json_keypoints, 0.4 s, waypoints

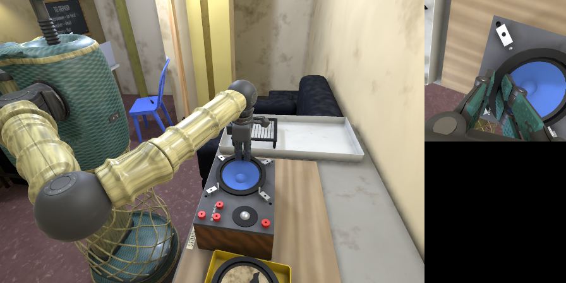R 715 -13 1047, -2 12 -99, 9 -99 -12, 15. Base. Camera 854 -664 1551, -30 78 -56, 95 31 -8
{"arm": {"points": [716.5, -26.6, 1165.8, 713.2, 4.7, 1048.7, 716.2, -29.7, 1044.5]}, "base": [0.0, 0.0, 0.000]}

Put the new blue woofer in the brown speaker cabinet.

{"arm": {"points": [714.5, -0.2, 1144.4, 713.9, 3.8, 1024.1, 715.6, -16.2, 1025.1]}, "base": [0.3, 0.0, 0.000]}
